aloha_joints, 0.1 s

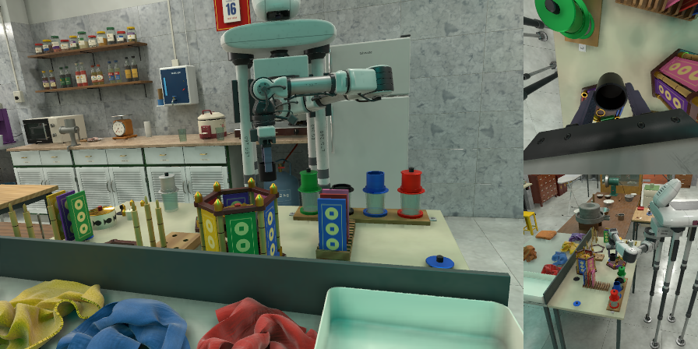R joints -57 99 80 138 77 89 2, 549 -73 191, 0 -1 -100, 99 11 0, 51. Torso joints 647. Base. Camera 1581 -62 416, -97 -3 -24, -1 100 -8
[-0.998, 1.726, 1.405, 2.407, 1.345, 1.560, 0.042, 0.46, 0.647, 0.000, 0.000, 0.000]

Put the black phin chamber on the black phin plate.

[-1.171, 1.711, 1.362, 2.418, 1.323, 1.601, 0.197, 0.42, 0.647, 0.000, 0.000, 0.000]
